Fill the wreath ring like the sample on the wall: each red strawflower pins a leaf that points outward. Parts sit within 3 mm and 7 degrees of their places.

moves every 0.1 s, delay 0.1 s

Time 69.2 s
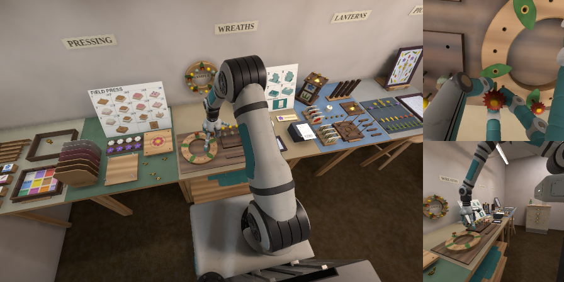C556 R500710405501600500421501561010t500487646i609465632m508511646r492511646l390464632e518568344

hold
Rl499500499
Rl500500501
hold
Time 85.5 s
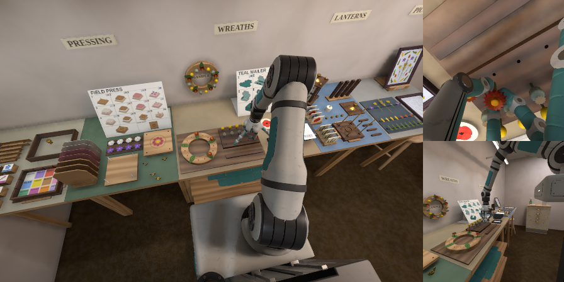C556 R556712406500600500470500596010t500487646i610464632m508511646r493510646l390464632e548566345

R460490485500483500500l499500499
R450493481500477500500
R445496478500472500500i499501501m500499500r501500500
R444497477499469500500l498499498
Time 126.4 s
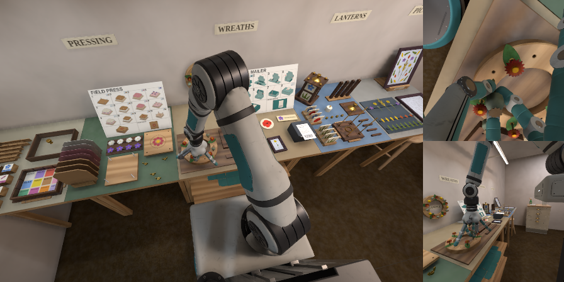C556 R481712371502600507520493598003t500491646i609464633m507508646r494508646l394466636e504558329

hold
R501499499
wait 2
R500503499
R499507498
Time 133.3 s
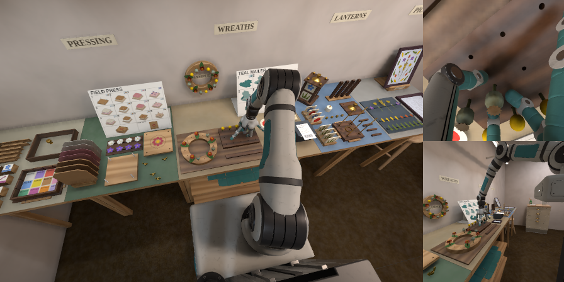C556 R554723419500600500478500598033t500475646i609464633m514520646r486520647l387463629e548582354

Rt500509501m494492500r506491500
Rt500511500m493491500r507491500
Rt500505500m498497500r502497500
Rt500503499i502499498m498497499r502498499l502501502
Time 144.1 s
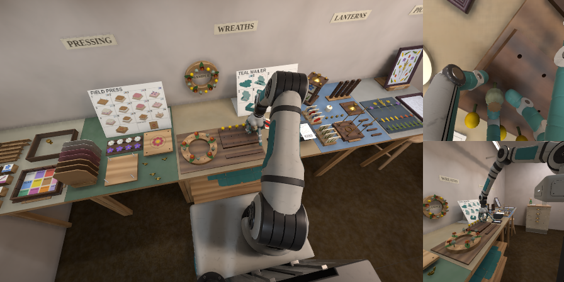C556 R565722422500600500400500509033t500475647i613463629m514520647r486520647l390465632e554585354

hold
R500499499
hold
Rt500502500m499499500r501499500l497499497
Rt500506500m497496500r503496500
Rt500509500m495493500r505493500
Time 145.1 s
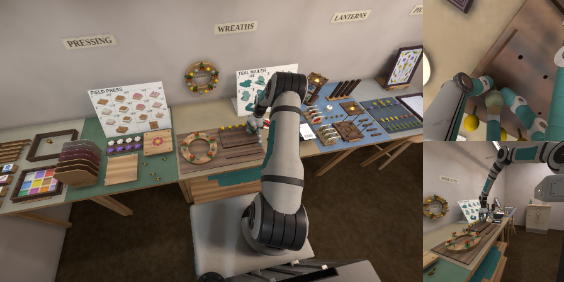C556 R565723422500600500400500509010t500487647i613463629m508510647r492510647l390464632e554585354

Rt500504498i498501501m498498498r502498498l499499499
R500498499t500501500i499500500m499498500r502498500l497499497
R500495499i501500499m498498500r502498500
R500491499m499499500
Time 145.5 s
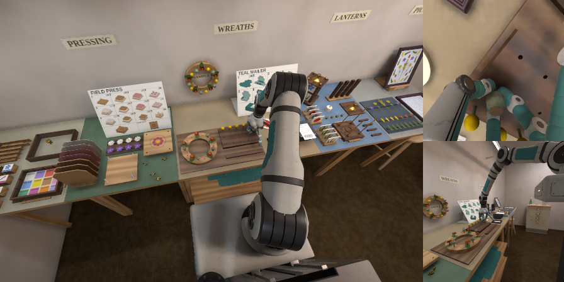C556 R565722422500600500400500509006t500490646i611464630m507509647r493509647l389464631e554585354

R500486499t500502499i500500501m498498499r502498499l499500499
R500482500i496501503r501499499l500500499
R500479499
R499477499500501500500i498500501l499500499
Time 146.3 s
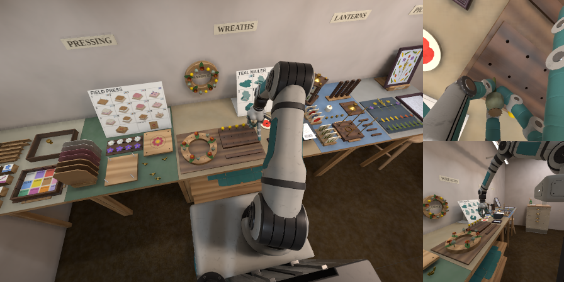C556 R558706422499600500401499514005t500491646i606465635m507508647r493508647l393466634e548571348

R443488493500513501500
R441492492500514501500
R441495492500516501500
R441497492500517502500
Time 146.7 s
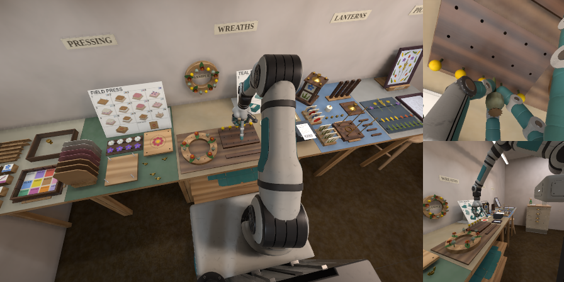C556 R534702419498600501406498534005t500491646i610464632m507508647r493508647l393466635e535566346

R440498492501517502500
R440500492501517501500
R441501492500517501500
R441502493500517502500
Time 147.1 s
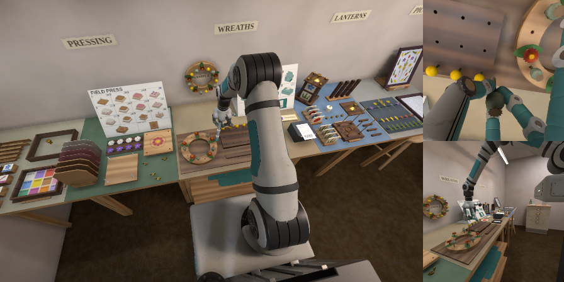C556 R507701416498600502418497557005t500491646i611464631m507508647r493508647l393466635e522567344

R442504493501516502500
R443506492501514501500
R449510492501512501500
R458513494501509501500
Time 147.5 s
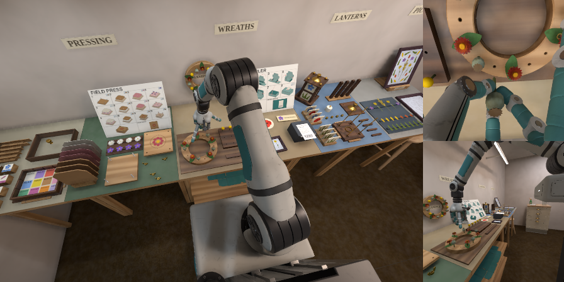C556 R480704413497600504434495575005t500491646i611464631m507508647r493508647l393466635e509571342

R471515496501506502500
R483514497501504502500
R493510498
R498506499
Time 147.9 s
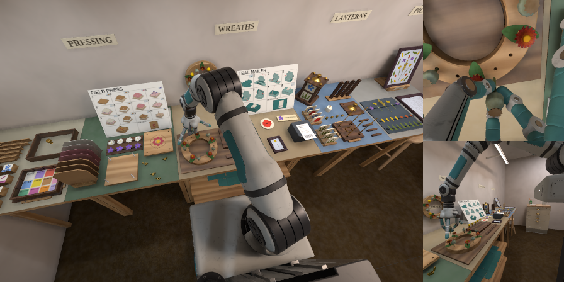C556 R469711411496600505441493580005t500491646i611464631m507508647r493508647l394466635e504577343

R500502500
R501500499
hold
hold
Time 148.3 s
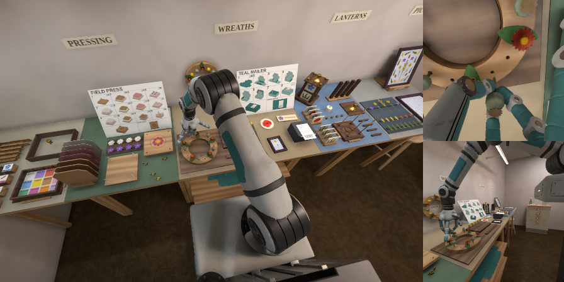C556 R468712411496600505441493580005t500491646i611464631m507508647r493508647l394466635e504577343

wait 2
R502503500
R503507500
R503508500
R501507499
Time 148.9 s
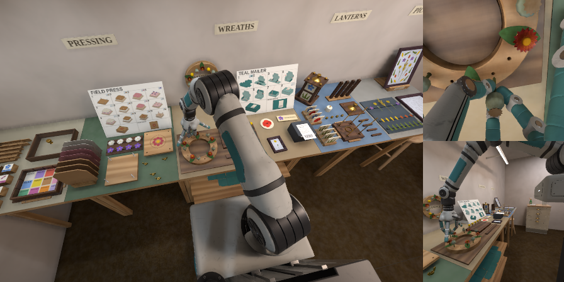C556 R469714411496600505440493580005t500491646i611464631m507508647r493508647l394466635e504579344

R501506499
R501504499
R501502499
hold
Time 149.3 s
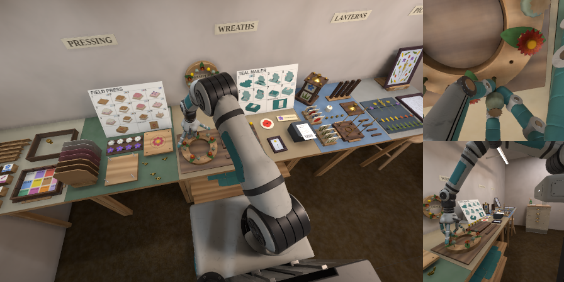C556 R469717411496600505441493580005t500491646i611464631m507508647r493508647l394466635e503581345

hold
hold
R501502499
R501505499
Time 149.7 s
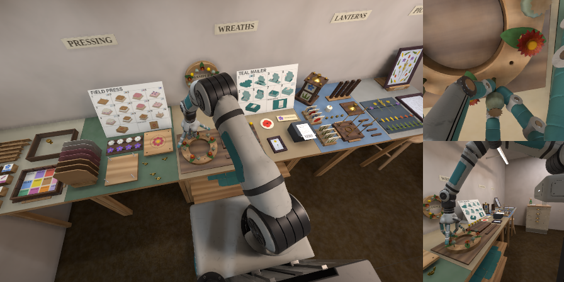C556 R469718411496600505441493580005t500491646i611464631m507508647r493508647l394466635e503581345

R501507499
R501506499
hold
hold
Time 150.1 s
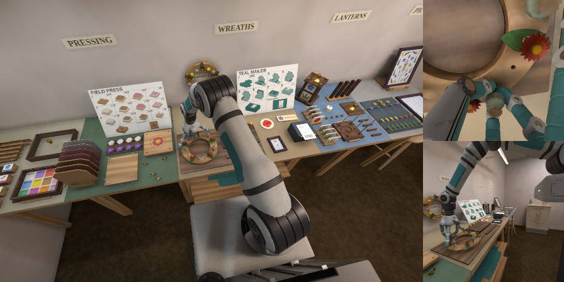C556 R469721411496600505440493580005t500491646i611464631m507508647r493508647l394466635e503583346

hold
R501499499
Rm499499499l497499497
Rt500501500m499500500r501500500l499500499
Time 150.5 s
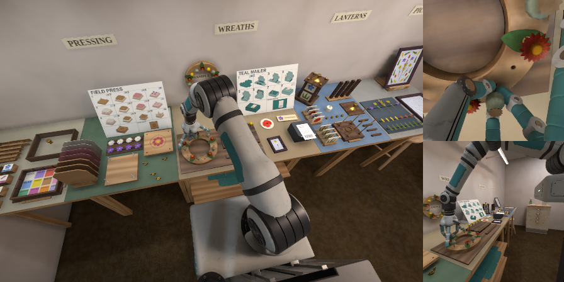C556 R469721411496600505441493580005t500491646i611464631m507508647r493508647l394466635e503583346

Rt500499500m500501500r500501500l499500500
Rr499501500
Rt500498500m501501500r499501500
Rt500498500m501501500r499501500l499500500
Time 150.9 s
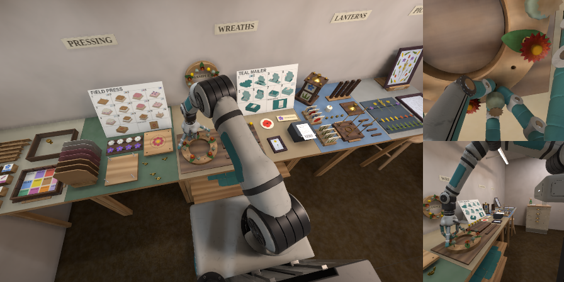C556 R469721411496600505440493580007t500489646i611464631m508509647r492509647l394466635e503583346

Rt500495500i501500499m502504500r498504500l497499497
Rt500492500m504507500r496507500l496498496
Rt500490500i502499498m505509500r495509500l496498496
Rt500490500m506508500r495508500l496498497
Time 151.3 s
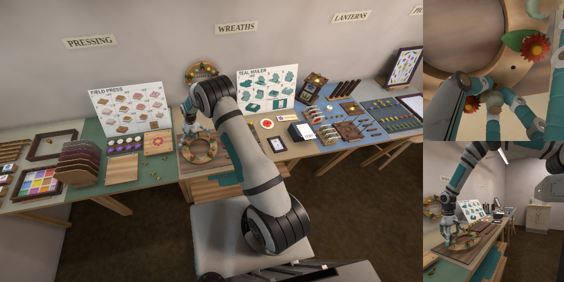C556 R469721411496600505441493580020t500482646i610464632m511514647r489514646l393465635e503583346

hold
Rm502503500l496499496
R501497499l496499496
R501491499l497499497
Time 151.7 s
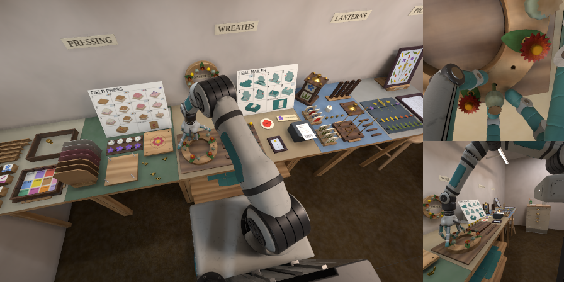C556 R469720411496600505441493580033t500475646i613463629m514520647r486520646l388464630e503583346

R502484499
R503474499500501500500
R507469501500502500500
R524476506500508500500
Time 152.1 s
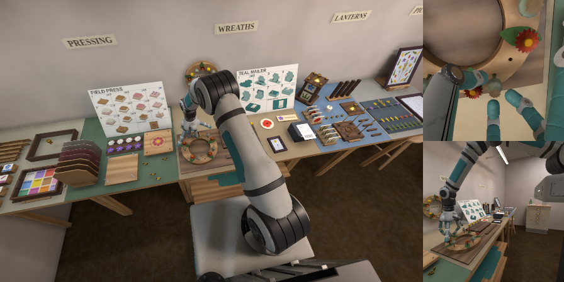C556 R470710412496600506442493581033t500475646i613463629m514520647r486520646l388463629e505576343

R543487511499515499500
R553495514498521499500
R554498515498524499500
R553499514498525499500
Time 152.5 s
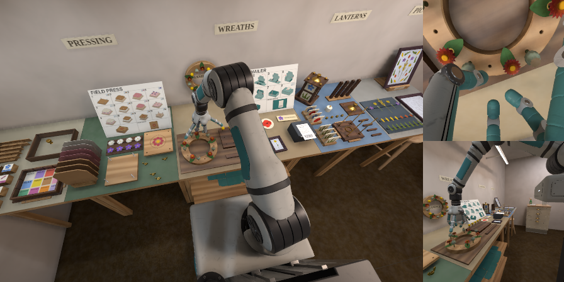C556 R491707418499600504468495595033t500475646i613463629m514520647r486520646l388463629e515573346

R552499514498524500500
R550499513498521500500
R544500512499517499500
R532505508499511499500
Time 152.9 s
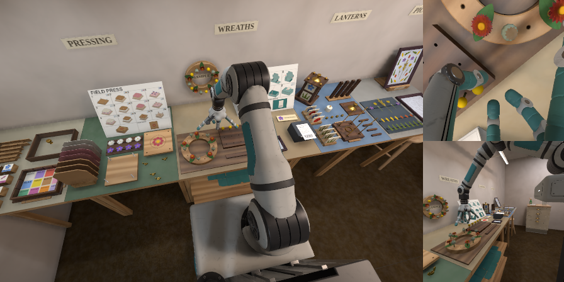C556 R512708424500600502500498600033t500475646i613463629m514520647r486520646l388463629e525575349

R520510504498506500500
R510511501499503500500
R503508500
R500503499
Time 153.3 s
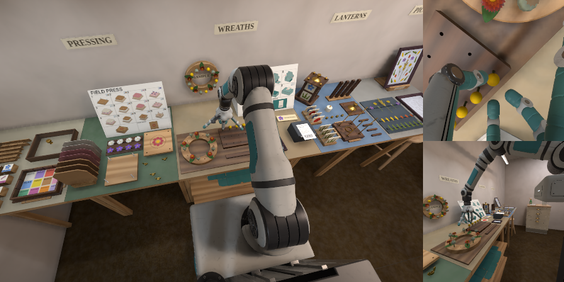C556 R517712425500600500506500600033t500475646i613463629m514520647r486520646l388463629e528579352

R500500499
hold
hold
R501509499t500501500
R502519499
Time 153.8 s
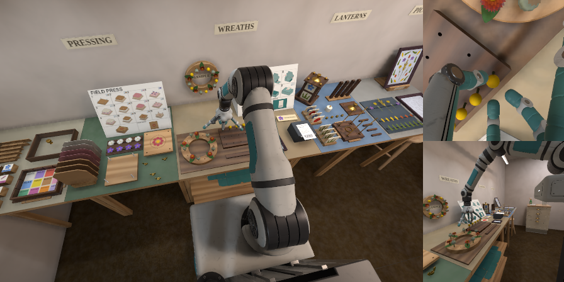C556 R517713425500600500506500600033t500475646i613463629m514520647r486520646l387463629e528580352

R502521499
R502516500
R502511499
R502507499
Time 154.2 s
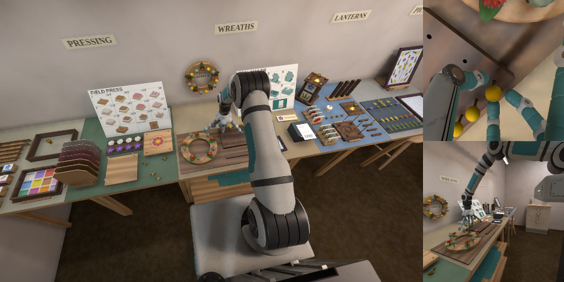C556 R518721425500600500506500600033t500476646i613463629m514520647r486520646l387463629e528586354

hold
hold
hold
hold
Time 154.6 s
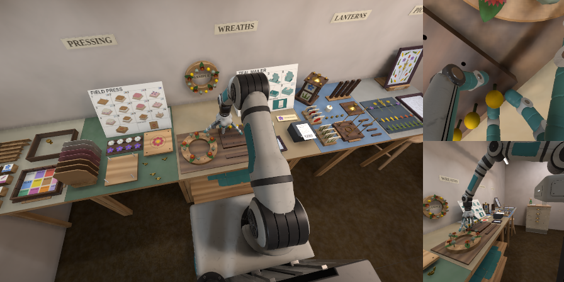C556 R518723425500600500506500600032t500477646i613463629m514520647r486519646l387463629e528586355

Rt500503500m498497500r502498500
Rt500506500m496494500r504495500
Rt500509500m494491500r506492500
Rt500511500m493490499r507491500
Rt500502499m498497498r501498499l501500501
Rt500502499i498501502m498497498r502498498l503501503
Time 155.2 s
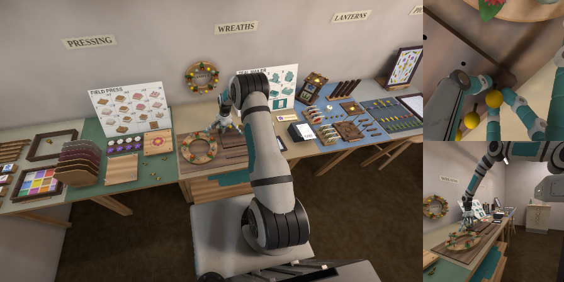C556 R518723425500600500506500600012t500487647i613463629m508511647r491512647l387463629e528586355

Rt500502500i500500499m498498500r501498500l499500500
Rt500501500i500500499m500500501r500499500l499500500
Ri499500501m499500500r501499500l501501501
Rt500500501i502500499m499499500r501499500l500500499
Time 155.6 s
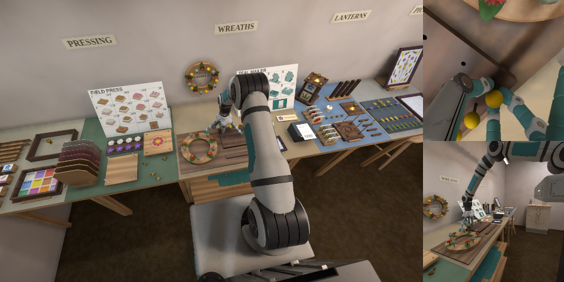C556 R518723425500600500506500600010t500487646i612464630m507510646r492511646l388464630e528586355

Rm499500500r500501500
Rt500501499i498501501m499499499r501499499l501500500
Rt500501500i500499500m499499500r501499500l499499499
Rt500501500i500499499r500501500
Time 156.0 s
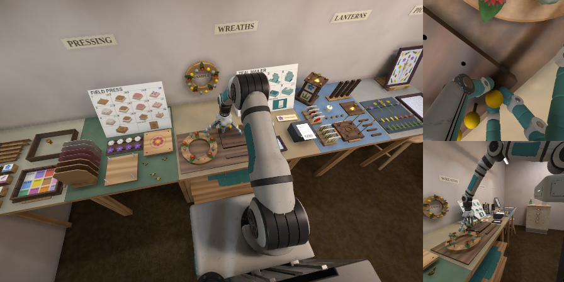C556 R518723425500600500506500600008t500488646i612463630m507509646r492510646l388464629e528586355

Rt500502500i499500501m499499500r501500500l499500500
Rm499499499r501499499l502501502
Rt500501500i502500498m499499500r502498500l499500500
Rt500501499i503499497m499498499r501499499l501500501
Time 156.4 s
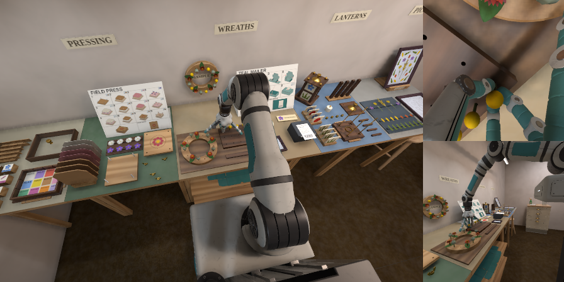C556 R518723425500600500506500600007t500489646i609465633m507509647r492510646l388464630e528586355

R501497499i502500498l502501502
R501493499t500502499i501500499m498498499l505502504
R501489499
R501485499i501499499l504501503
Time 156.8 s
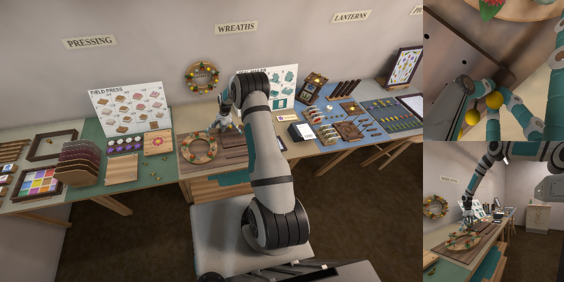C556 R518720425500600500506500600006t500490646i608465634m507508647r492510646l392465633e528584354

R501481498t500501500
R501478499
R495478497501502500500i501500499l501500501
R484479493501504500500
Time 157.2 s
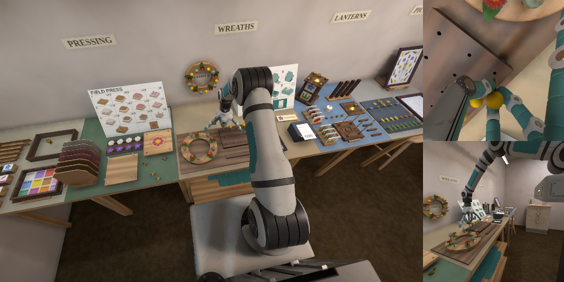C556 R516710424500600501508499600006t500490646i607465634m506508647r492510646l394465635e528578351

R470483489502509500500
R456490484502515499500
R451497482502517499500
R453501484502515500500
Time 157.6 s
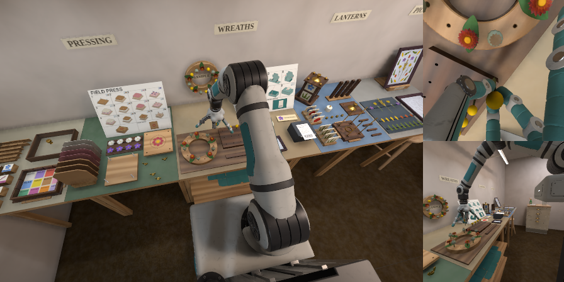C556 R497707418502600504529495595006t500490646i605466636m506508647r492510646l394465635e519572347

R463506486502512500500
R475509490502508500500
R486509494501505500500
R494507497
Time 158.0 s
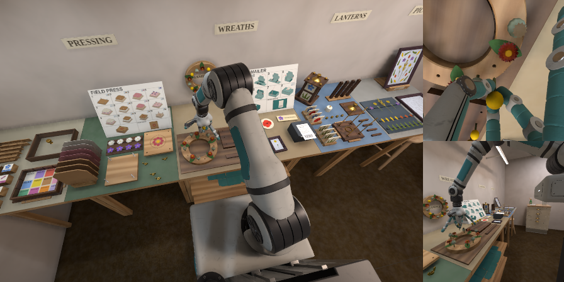C556 R487711415503600506540493592006t500490646i605466636m506508647r492510646l394465635e511574345

R499504498
R501501499
hold
hold
R501503499
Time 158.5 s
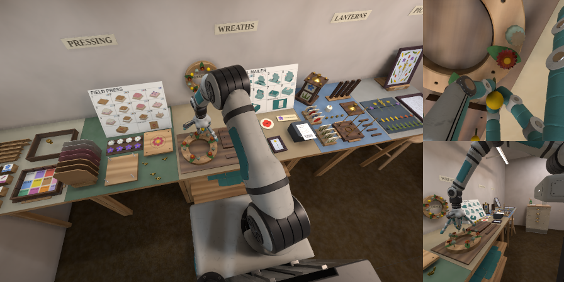C556 R486712414503600506540493592006t500490646i605466636m506508647r492510646l394465635e511575345

R501507498
R501508498
R501507499
R501506499
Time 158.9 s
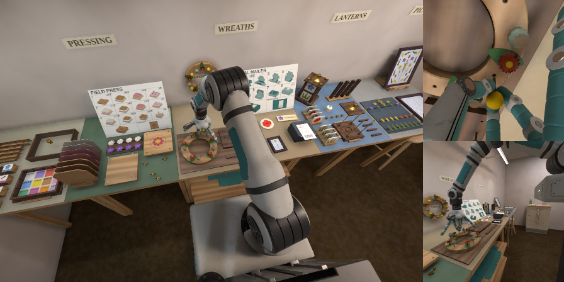C556 R486715414503600506540493592006t500490646i605466636m506508647r492510646l394465635e510578346

R501505499
hold
hold
hold
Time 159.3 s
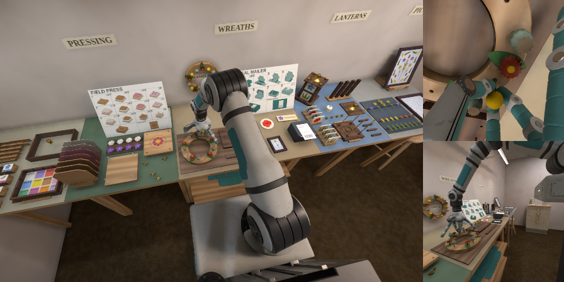C556 R486717414503600506540493592006t500490646i605466636m506508647r492510646l394465635e510579347

hold
R501502499
R501506499
R501507499
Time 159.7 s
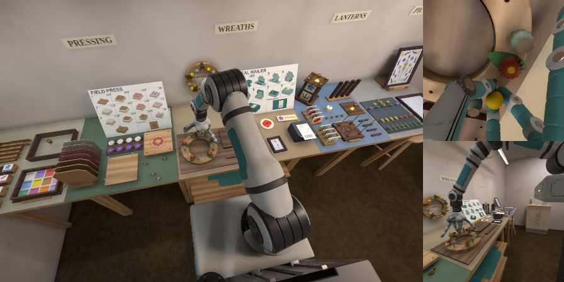C556 R486719414503600506540493592006t500490646i605466636m506508647r492510646l394465635e510580347

R501506499
R501503499
hold
hold
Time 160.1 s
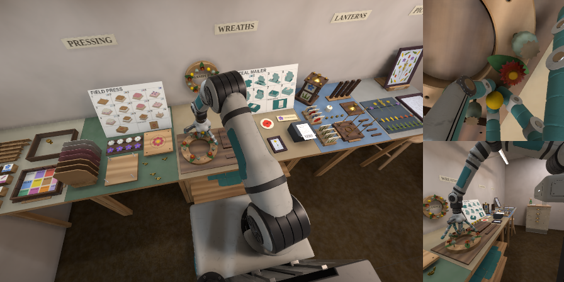C556 R486721414503600506540493592006t500490646i605466636m506508647r492510646l394465635e509581348

Rm499498499
Ri501500499m500499500
Rt500499500i501500500m500501500r500501500
Rm500501500r499501500
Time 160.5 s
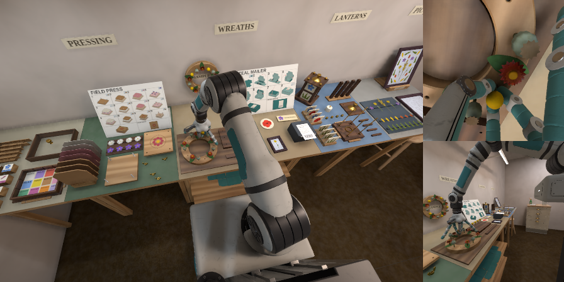C556 R486721414503600506540493592006t500490646i604466637m507508647r492510646l394465635e509581348

Rt500498500m500501500
Ri501500500m501501500r499501500
Rt500495500i503499498m503504499r498504500l497499498
Rt500492501i504498496m505507500r495507501l495499496
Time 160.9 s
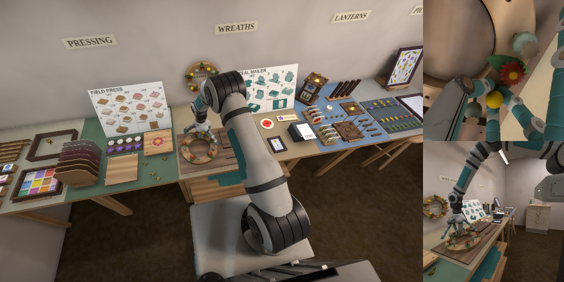C556 R486721414503600506540493592010t500488646i607466635m508510647r491511646l393465634e509581348

Rt500489500i505498495m506509500r494510501l495499496
Rt500491500m505508500l497499497
Ri504499497m503505500r497504500l496499496
Rr499501500
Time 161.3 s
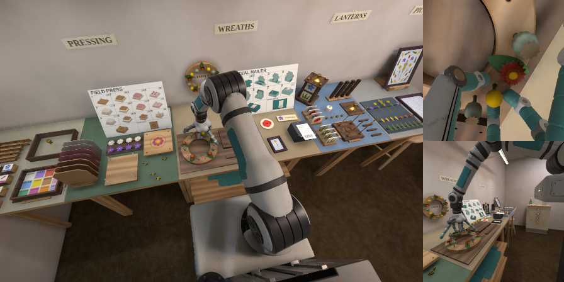C556 R486721414503600506540493592032t500477646i611464630m513518646r485520646l390464632e509581348

R501498500r500499500l496499496
R501491499
R502483499
R508476501500503500500
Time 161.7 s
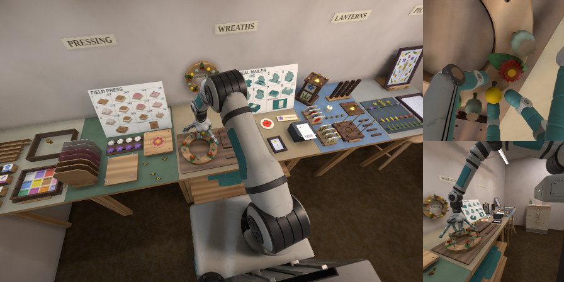C556 R486717414503600506540493592032t500476646i613464630m514519646r485520646l389465631e510578347

R516472504500508500500
R533477509500518501500
R548486514499528501500
R555493516498534501500
